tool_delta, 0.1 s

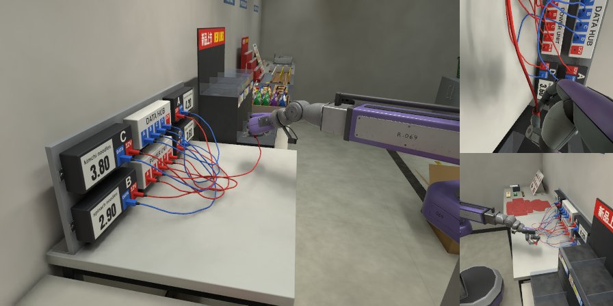R 102 395 1112, -8 60 79, -99 2 -12, 0, tips 18 36 104, 19 59 104, 7 33 73, -8 29 65, -17 31 58. Base. Camera 1354, 1 39 92, 100 -2 0

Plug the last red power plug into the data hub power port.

R474523471483500488500t500504497i501493497m500500499r500500499l501500500 B500500500
